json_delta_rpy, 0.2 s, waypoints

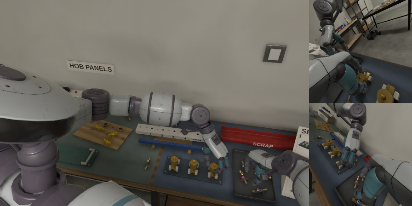R 689 -323 98, 3 12 -99, 70 70 11, 28, tips 21 24 153, 22 91 155, 9 54 93. L 682 -167 58, 1 -1 -100, 21 98 -1, 29, tips 26 -34 153, 34 -84 155, 8 -81 154. Base. Camera -62 -386 954, 66 47 -59, 56 -82 -3

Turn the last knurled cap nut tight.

{"right": {"position": {"x": -0.1, "y": -0.1, "z": -0.1}, "grip": 0.23, "thumb": {"thumb_x": 0.1, "thumb_y": 0.8, "thumb_z": -0.5}, "index": {"index_x": -0.2, "index_y": -0.7, "index_z": -0.1}, "middle": {"middle_x": 0.0, "middle_y": 0.2, "middle_z": 0.1}}, "left": {"position": {"x": -1.0, "y": 0.6, "z": 0.0}, "rotation": {"roll": 0.3, "pitch": 0.4, "yaw": 3.5}, "grip": 0.25, "thumb": {"thumb_x": -1.0, "thumb_y": 1.0, "thumb_z": 0.0}, "index": {"index_x": 0.0, "index_y": 0.0, "index_z": -1.0}, "middle": {"middle_x": 0.0, "middle_y": -1.0, "middle_z": 0.0}}}
